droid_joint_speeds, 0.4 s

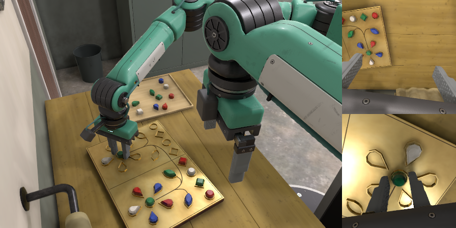R joints 94 24 -109 72 -81 75 -6, 709 -155 837, 0 0 -100, 79 -62 0, 30. L joints 113 34 -89 101 -68 100 -111, 537 128 1115, 0 0 -100, 0 100 0, 110. Torso joints 558. Camera 692 427 1465, -17 -74 -65, -97 22 0

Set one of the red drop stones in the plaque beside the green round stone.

[0.15, 0.23, 0.00, 0.15, 0.05, 0.10, 0.04, 0.75, 0.00, 0.00, 0.00, 0.00, 0.00, 0.00, 0.00, 0.00, 0.000]
